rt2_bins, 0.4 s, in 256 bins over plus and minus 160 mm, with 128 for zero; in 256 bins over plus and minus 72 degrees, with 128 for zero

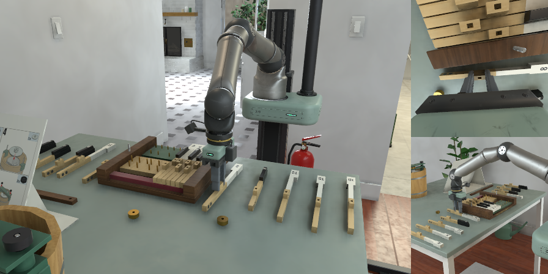R 727 11 33, 0 0 -100, -100 5 0, 25. Base. Camera 1491 281 464, -87 -35 -34, -37 93 0

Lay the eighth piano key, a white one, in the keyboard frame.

0 126 120 171 128 128 128 225 128 128 128
